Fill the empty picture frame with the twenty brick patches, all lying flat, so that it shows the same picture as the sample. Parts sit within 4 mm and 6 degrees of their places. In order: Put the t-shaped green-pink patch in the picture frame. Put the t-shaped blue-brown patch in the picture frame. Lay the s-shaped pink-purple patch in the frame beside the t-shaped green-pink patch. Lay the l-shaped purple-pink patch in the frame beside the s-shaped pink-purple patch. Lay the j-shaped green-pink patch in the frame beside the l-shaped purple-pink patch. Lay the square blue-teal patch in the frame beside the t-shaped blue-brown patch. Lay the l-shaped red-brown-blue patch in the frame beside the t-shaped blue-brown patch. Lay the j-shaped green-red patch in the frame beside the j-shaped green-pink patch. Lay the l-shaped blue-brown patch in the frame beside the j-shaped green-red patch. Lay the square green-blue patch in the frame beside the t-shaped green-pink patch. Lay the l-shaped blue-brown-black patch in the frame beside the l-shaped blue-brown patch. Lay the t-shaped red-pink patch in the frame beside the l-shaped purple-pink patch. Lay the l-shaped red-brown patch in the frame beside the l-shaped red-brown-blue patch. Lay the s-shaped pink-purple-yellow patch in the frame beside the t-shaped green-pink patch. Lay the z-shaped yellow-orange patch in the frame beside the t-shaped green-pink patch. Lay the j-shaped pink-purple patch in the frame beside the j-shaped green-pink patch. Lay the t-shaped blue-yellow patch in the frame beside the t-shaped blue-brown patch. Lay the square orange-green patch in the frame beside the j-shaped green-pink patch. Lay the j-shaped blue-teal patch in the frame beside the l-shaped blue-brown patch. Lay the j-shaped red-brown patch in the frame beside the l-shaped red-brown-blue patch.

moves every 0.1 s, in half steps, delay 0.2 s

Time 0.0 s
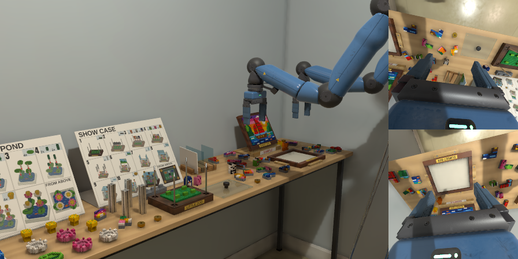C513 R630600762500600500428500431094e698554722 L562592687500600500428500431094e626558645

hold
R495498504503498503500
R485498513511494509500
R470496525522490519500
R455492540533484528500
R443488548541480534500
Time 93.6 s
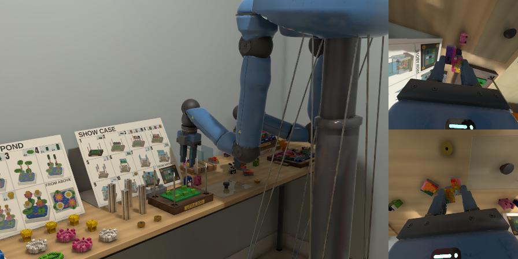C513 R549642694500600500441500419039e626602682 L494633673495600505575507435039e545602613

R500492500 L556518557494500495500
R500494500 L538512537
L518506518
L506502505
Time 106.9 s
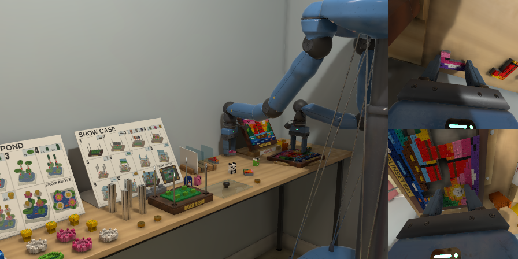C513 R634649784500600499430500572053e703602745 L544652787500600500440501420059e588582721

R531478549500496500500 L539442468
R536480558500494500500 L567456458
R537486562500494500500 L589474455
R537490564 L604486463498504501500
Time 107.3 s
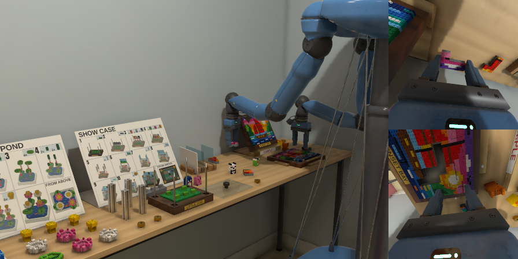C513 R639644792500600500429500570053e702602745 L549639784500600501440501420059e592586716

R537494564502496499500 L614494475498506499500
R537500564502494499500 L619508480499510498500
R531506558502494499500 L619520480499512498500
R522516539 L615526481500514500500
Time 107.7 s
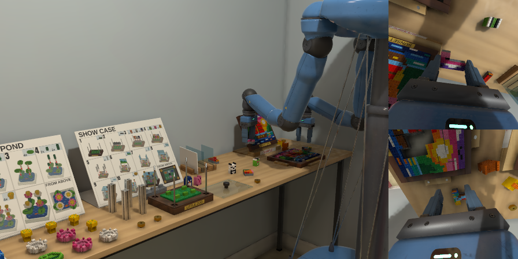C513 R647642806499600500426500567053e698603747 L571635776500600500438500421059e604595706

R513522523 L608532483500514500500
R507526510 L587538485499510498500
R502524501 L562536490499506498500
R499518498 L534528494
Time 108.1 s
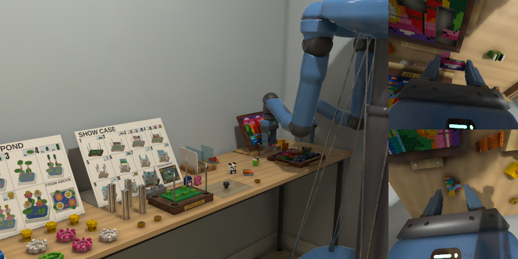C513 R652645815499600500424499565053e696603750 L596640772499600500431500428059e615599696

R498510501 L512518499500502500500
R500504500 L502506499
L500500500
hold
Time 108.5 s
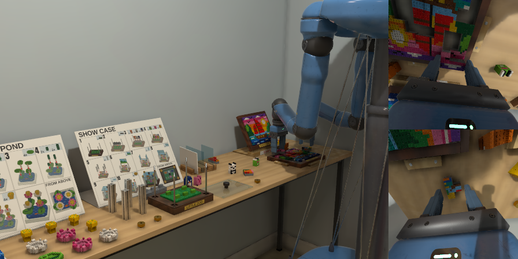C513 R653649816500600500424499565053e697603749 L605646770500600500429500430059e617600692

hold
hold
R498500501 L500500500
R498504501 L501504502
R500508500 L501506502
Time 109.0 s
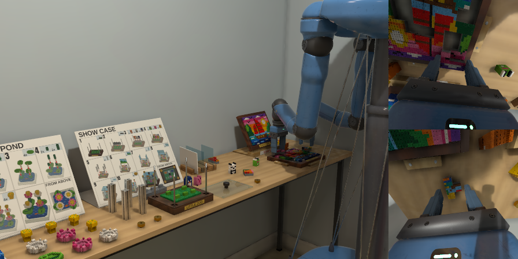C513 R653650816500600501424499566053e697603749 L605646770500600500428500430059e617600692

R500510500 L500508500
R500510500 L500510500
R500510500 L500510500
R500510500 L500508500
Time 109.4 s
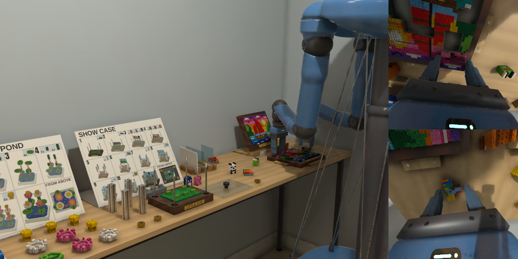C513 R652651816500600501424499566053e697603749 L605648770500600500428500430059e617600692

R500510500 L501510498
R500510500 L501512498
hold
hold
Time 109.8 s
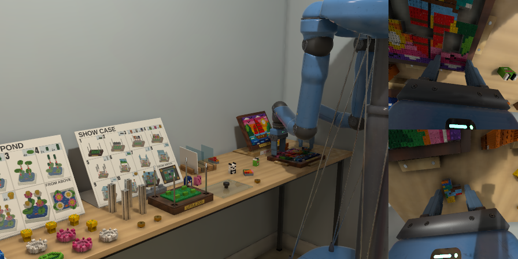C513 R652654816500600501424499566053e697602749 L605650770500600500428500430059e617600692

hold
hold
hold
R500498500500500500478 L500500500500498500513
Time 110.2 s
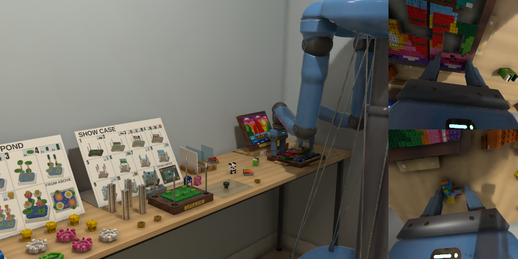C513 R652654816500600501424499566053e697603749 L605651770500600500428500430059e617601692

hold
R500500500
hold
hold
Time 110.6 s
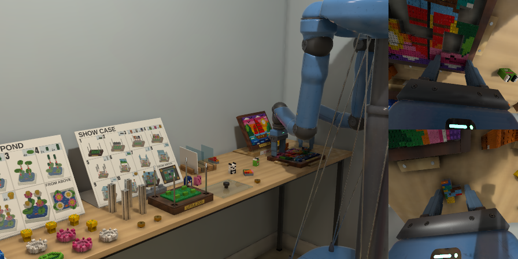C513 R652654816500600501424499566048e697603749 L605651770500600500429500430059e617601692

hold
hold
hold
R500500500500500500490 L500498500
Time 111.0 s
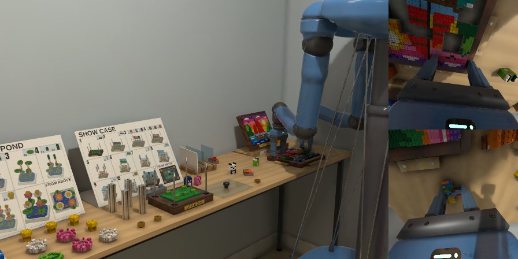C513 R652654816500600501424499566039e697603749 L605651770500600500429500430072e617601692

R500494500 L500492500
R500488500 L497484497500502500500
R500474500 L487474483500506500500
R499460498 L473462464500512500500
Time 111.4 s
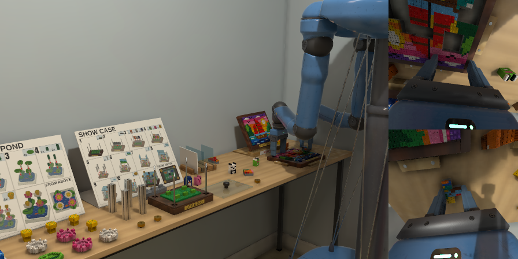C513 R652653816499600501424499566039e697603749 L605650770500600500429500430072e617601692

R498448494499494498500 L455466438500518500500
R496442485499484498500 L438480416500524500500
R490456465500464500500 L428492404500530500500
R485476442500444500500 L427496400498532501500
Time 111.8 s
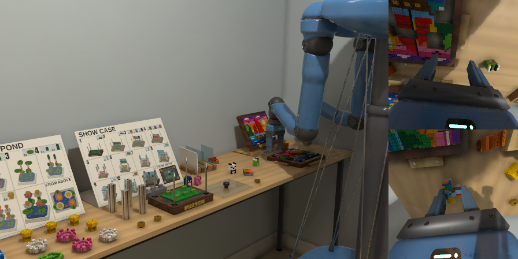C513 R652644815500600501422500563039e696603750 L597643760500600500421500438072e617602686

R483490428500430500500 L427500400498530501500
R481498420500422500500 L425502401498530501500
R478502419498418499500 L425500401498532501500
R478506419498418499500 L425500401498532501500
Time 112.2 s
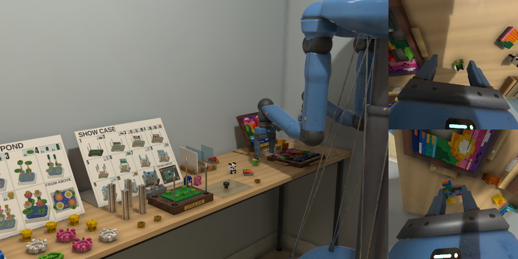C513 R649639802500600501402500522039e700602745 L581642738501600500409501458072e620603673

R478512419498418501500 L429506406499530502500
R476518419498420501500 L437512412499526502500
R482522430498430501500 L454522436498518501500
R486524446498444501500 L473534464498512501500
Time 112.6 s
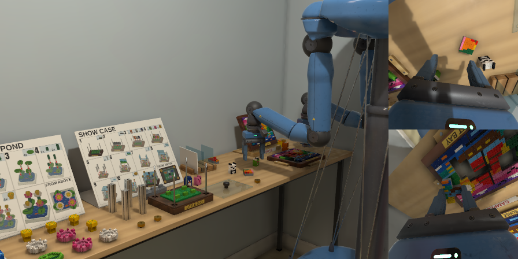C513 R643641781500600501412501452039e710601741 L563643715500600500402501483072e626602669

R490522467500466500500 L487532483
R496518487500486500500 L494522495
R499510496 L498512501
hold
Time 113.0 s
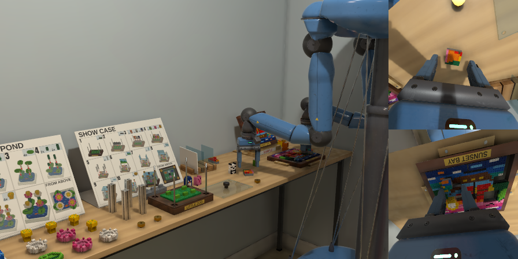C513 R641646773500600501429501430039e713601741 L560649710501600500401501488072e627602669

hold
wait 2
R500500500 L500500500500500500481
R499504502 L502504499
R499508502 L502508499
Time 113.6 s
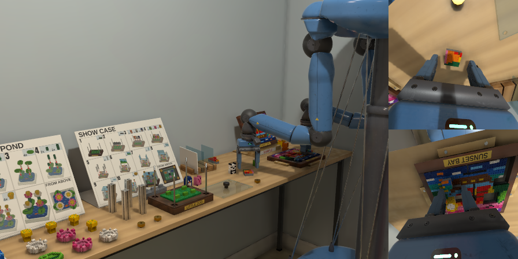C513 R641646773500600500429500429039e713601741 L559650710500600500401500488072e627602669

R501510502 L502508499
R500510500 L502510499
R500510500500502500500 L502512499
R500510500 L500510500
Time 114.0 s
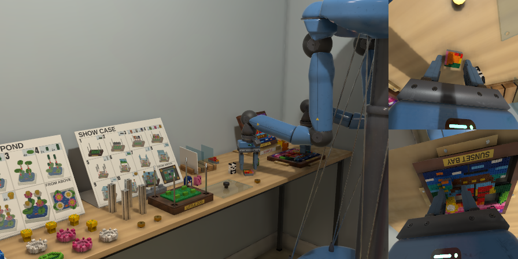C513 R641649773500600500429500429039e713601741 L560652710500600500401500488053e627602668

R500508500500502500500 L500510500
R500506500
L500502500
hold
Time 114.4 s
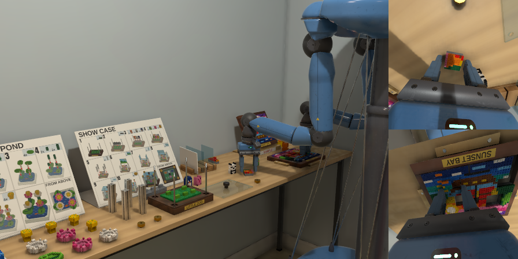C513 R641651773500600500428500430039e713601741 L560654710500600500401500488053e628602668

hold
R500500500500500500534 L500500500500500500479
hold
hold
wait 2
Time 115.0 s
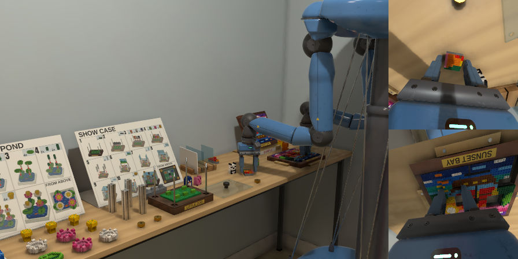C513 R641651773500600500428500430039e713601741 L560654710500600500401500488040e628602668

hold
hold
L500498500500500500490
R500496500 L500496500
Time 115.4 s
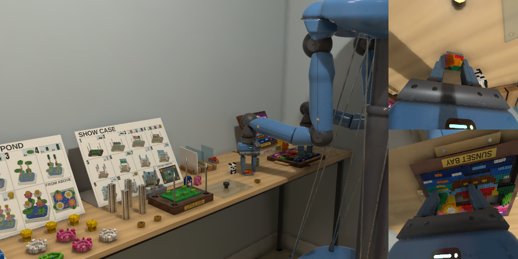C513 R641651773500600500428500430073e713601741 L560654710500600500401500488039e628602668

R500492500 L500490500
R498486507 L500480500
R495478524500502500500 L500462500
R491472546500504500500 L503446503500496500500
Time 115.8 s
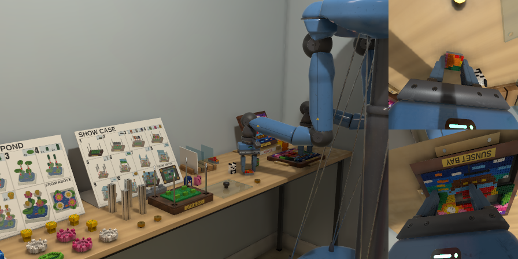C513 R640650773500600500428500430073e713601741 L560653710500600500401500488039e628602668

R483474572500506500500 L515442516500482500500
R480478589500506500500 L532452532500462500500
R479482594500506500500 L550472550500442500500
R481484591500506500500 L562488563502428499500
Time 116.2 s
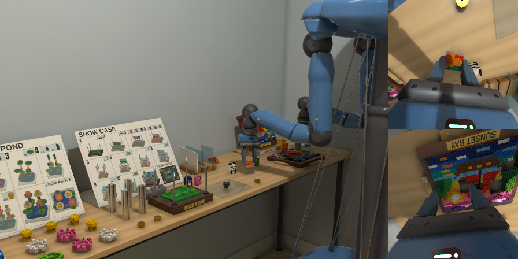C513 R638644786500600500426500433073e702602745 L562641712500600500403500478039e626602668

R482488587500506500500 L566496568502422499500
R481490585502506499500 L568500568502420499500
R481490585502506499500 L568502568502420499500
R481490585500506500500 L568502568503420497500
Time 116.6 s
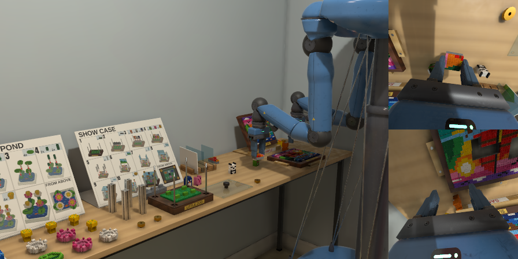C513 R633641806500600499423499436073e689602756 L576638726499600500429499430039e625602667

R482492587500506500500 L566500570503420497500
R482494587502504499500 L569500572501418498500
R480498587 L571502571501416498500
R478502590 L571506573501416498500
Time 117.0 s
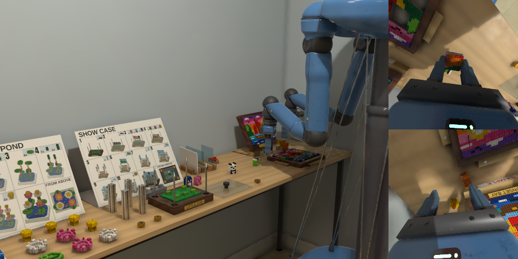C513 R630639823500600499420500440073e682599766 L589639739499600500475500403039e622602670

R474506589501502502500 L572510575499416498500
R466510583 L566520568499420498500
R455512576 L557530558500432500500
R458510556 L539530541502454499500
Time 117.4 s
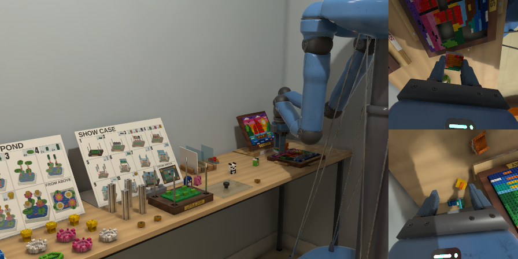C513 R624640845500600499419499441073e670590784 L607640757500600500545500411039e619602682

R470508532 L518524520502478499500
R483504513 L506514505502492499500
L500504500
hold
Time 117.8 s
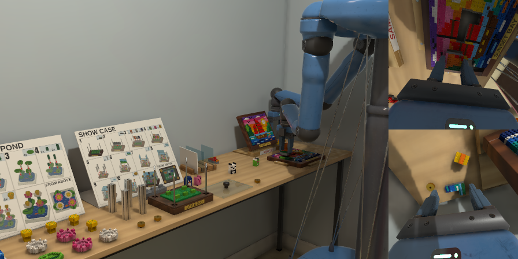C513 R617643856500600499419499441073e665584792 L614646764500600499568500427039e619602686

hold
hold
hold
hold
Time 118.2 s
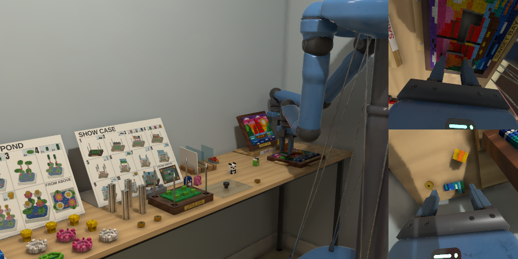C513 R616643856500600500419500441073e664583793 L614646764500600500569500428039e619602686

R499500498
R500504500 L502500499
R500510500500498500500 L502502499
R500512500 L501504502
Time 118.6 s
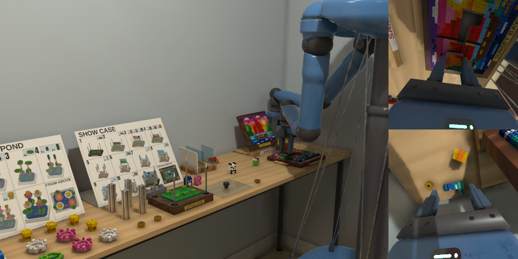C513 R616643856499600500419500441073e664583793 L614647764500600500569500428039e619602686

R500510500500498500500 L501504502
R500510500 L500504500
R498510501
R498510501500498500500 L499504498
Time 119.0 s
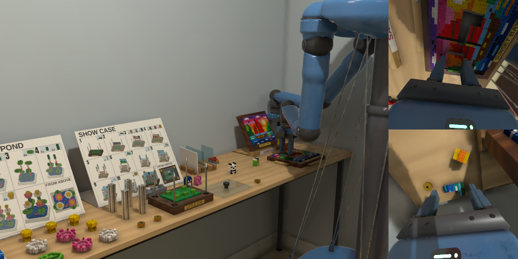C513 R616646856500600500420500440073e664583793 L614648765500600500569500428039e619602686

R500510500 L500504500
R500510500 L502504499
R500510500500498500500
R500510500 L500502500
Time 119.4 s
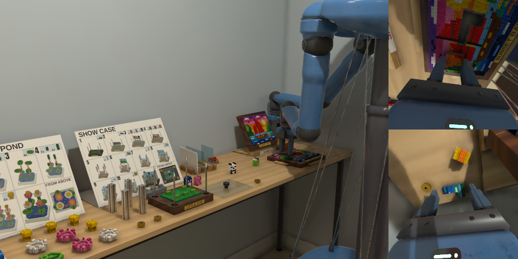C513 R615648857500600500421500439073e664583793 L614648765500600500569500428039e619602686

R500510500 L500504500
R500510500 L500504500
R500510500 L500504500
R500510500 L500504500
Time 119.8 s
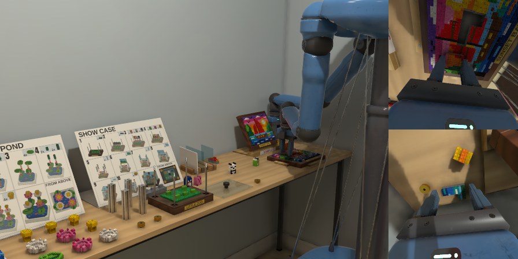C513 R615650857500600500421500438073e663583793 L614649765500600500569500428039e619602686

R500510500 L499504498500498500500
R500510500 L501504498
R500510500 L502504499
L500502500
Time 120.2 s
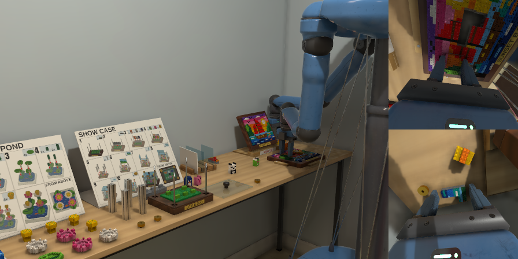C513 R615653857500600500421500438073e663582794 L614650765500600500570500428039e619602685

hold
R500500500
hold
R500500500500500500479 L500500500500500500534
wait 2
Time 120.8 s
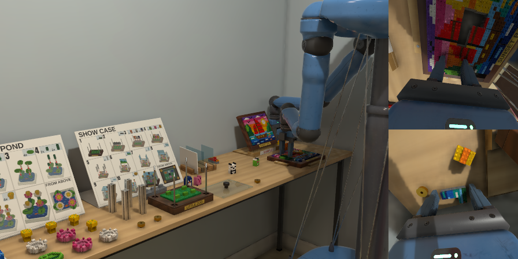C513 R615654857500600500421500438073e663582794 L614651765500600500570500428039e619602685

hold
hold
hold
R500498500 L500498500
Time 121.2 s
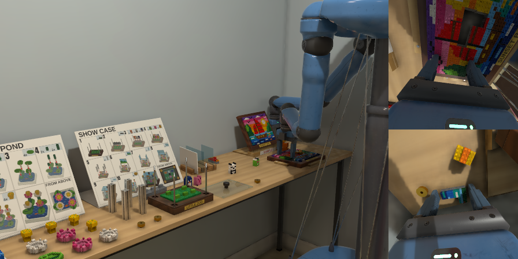C513 R615654857500600500421500438063e663582794 L614651765500600500570500428073e619602685

R500492500 L500494500
R500482500 L498488499
R501464498500500500490 L485480498
R503446497500502500500 L468472497
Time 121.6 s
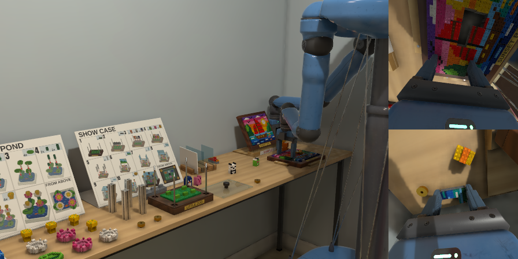C513 R615654857500600500421500438059e663582794 L614650765500600500570500428073e619602685

R516436483500514500500 L441472497
R529438462499528498500 L417476495500502500500
R535450434499548498500 L407482494
R535462406500564500500 L402486493
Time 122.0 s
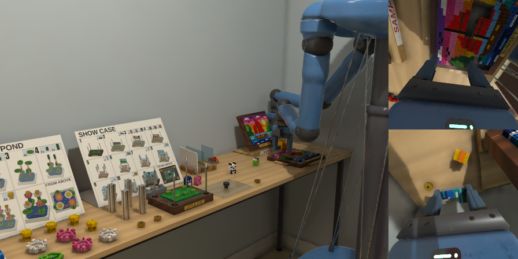C513 R617643855499600500419499442059e665585791 L606645764500600500570500428073e618602686

R521474388501570502500 L400492492498502501500
R504482378501574504500 L400496494
R496494374501576504500 L400500494
R494506373499576504500 L398500494501502502500
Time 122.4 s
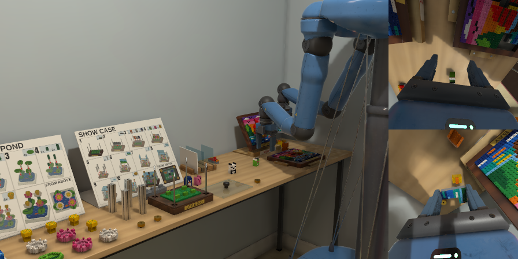C513 R623633836499600501402499482059e674595776 L585642763501600500569500427073e613601690

R494514373497574503500 L400500494
R496520372494574502500 L400500494
R496522372494564500500 L400500494
R495520370495550497500 L400498494500502500500
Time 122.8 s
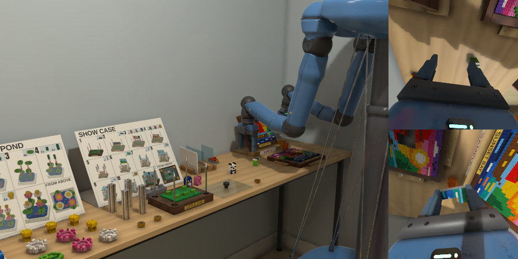C513 R622634809497600503408496538059e683601760 L562642761500600500568500427073e605598696

R495520370495532497500 L400498494
R496522372495516497500 L400500494501502502500
R494520373 L413506494
R495520374 L430514495
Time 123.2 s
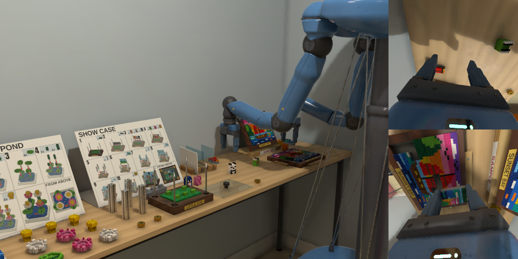C513 R621639777500600501430499571059e694602749 L537642760501600500567499426073e590592703

R497524388 L456524498
R498526409 L481530499
R500524442 L496526499
R498518473 L500518500
